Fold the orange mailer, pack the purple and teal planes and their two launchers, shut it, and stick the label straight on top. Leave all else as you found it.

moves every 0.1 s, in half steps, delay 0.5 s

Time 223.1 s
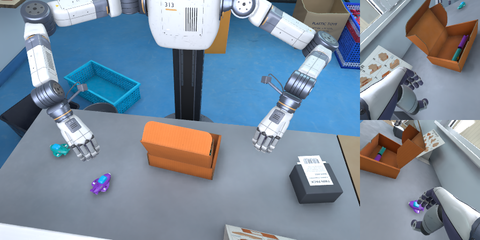C547 R420681384500600501576501435044t515518624i521576626m504576626r487577621l473579609e374608475 L567678391500600500572500570036t515479624i521427625m504427625r487427622l473424609e632640473

hold
R498502500
R500502500500500500500
hold
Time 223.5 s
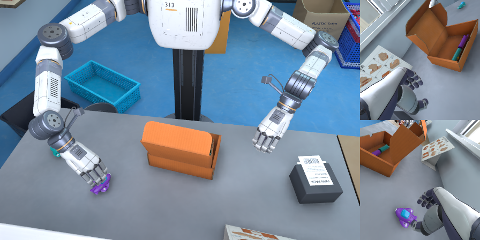C547 R426690368500600501587500451046t515517624i521577626m503578626r487578621l473580609e391618454 L567678391500600500572500570036t515479624i521427625m504427625r487427622l473424609e632640473

hold
R500520500500498500500
R500542498500496500500
R504556498500494500500
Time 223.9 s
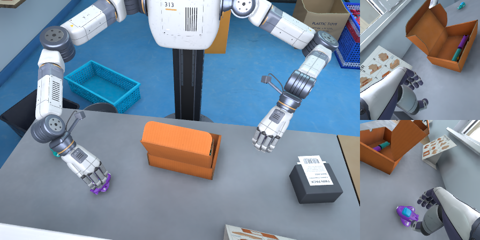C547 R425693368500600500587500450046t515517624i521577626m503578626r487578621l473580609e392621454 L567678391500600500572501570036t515479624i521427625m504427625r487427622l473424609e632640473

R502552496500496500500
R504542498500496500500
R502530498
R502516500
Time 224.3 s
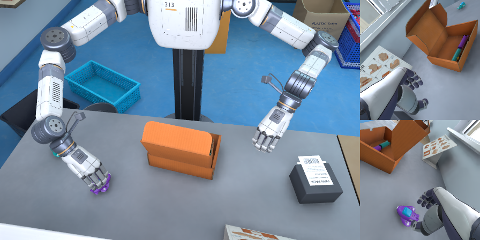C547 R425695368500600500587500451046t515517624i521577626m503578626r487578621l473580609e393622454 L567678391500600500572501570036t515479624i521427625m504427625r487427622l473424609e632640473

R500508500
hold
Rt500505500i500494500m501495500r500495500l500495500
hold
